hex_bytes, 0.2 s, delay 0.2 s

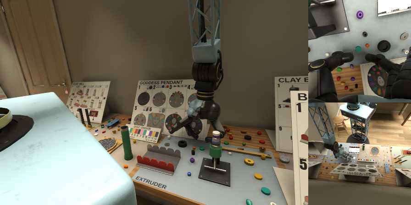R 168 315 529, -5 100 4, -78 -7 62, 27, tips 0 -27 158, 30 125 157, 0 24 161, -30 122 159. Camera 1141, -2 26 97, 100 8 0

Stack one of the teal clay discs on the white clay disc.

800800800800800800D24800800800800800800800800800800800800
